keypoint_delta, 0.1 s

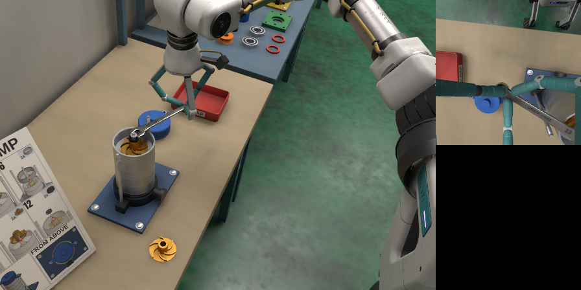R 0 624 707, 9 99 9, -69 12 -72, 11, tips 0 -11 166, 10 6 167, -11 5 167. Base. Camera 1573, 9 71 70, 99 -12 0

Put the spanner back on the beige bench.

R507494511491502494506499509t500499501i494499497m505500498
